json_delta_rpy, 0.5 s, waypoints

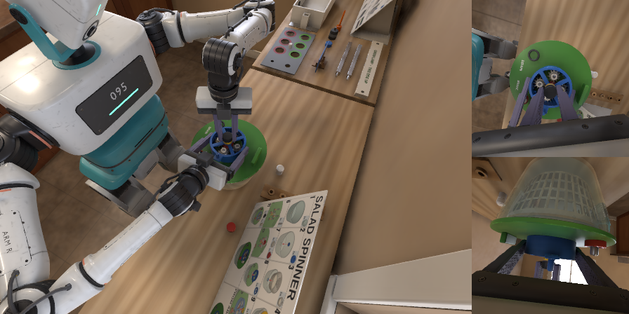R 369 109 153, -5 92 -40, -100 -6 0, 109. L 369 112 194, 0 0 -100, 88 47 0, 29. Base. Camera 594 -219 745, -26 44 -86, 87 49 -1

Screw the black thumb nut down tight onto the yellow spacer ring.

{"right": {"position": {"x": -0.1, "y": -0.1, "z": -7.9}, "rotation": {"roll": -0.4, "pitch": 0.0, "yaw": 0.1}, "grip": 0.77}, "left": {"position": {"x": 0.1, "y": 0.0, "z": -2.0}, "rotation": {"roll": 0.3, "pitch": 0.4, "yaw": -0.5}, "grip": 0.34}, "base": {"forward": -0.2, "left": 0.0, "turn_left": 0.0}}
